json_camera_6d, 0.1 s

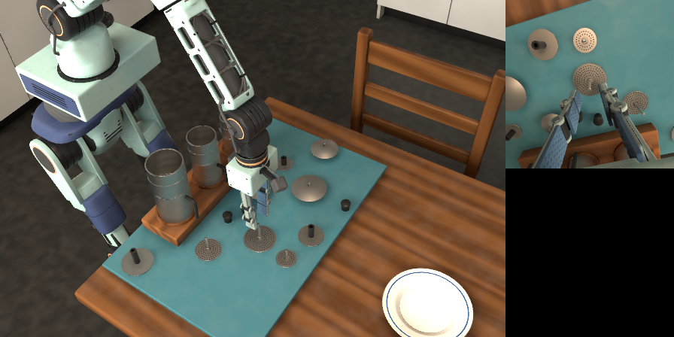R 10 99 1246, 6 67 74, -57 63 -52, 32. Base. Camera 1090, -7 -67 -74
{"arm": {"position": [0.010, 0.099, 1.246], "rotation": [0.816, 0.389, -0.427, -0.575, 0.629, -0.524], "gripper": 0.032}, "base": [0.000, 0.000, 0.000]}

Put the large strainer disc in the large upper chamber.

{"arm": {"position": [0.011, 0.112, 1.260], "rotation": [0.816, 0.390, -0.427, -0.575, 0.629, -0.523], "gripper": 0.021}, "base": [0.000, 0.000, 0.000]}
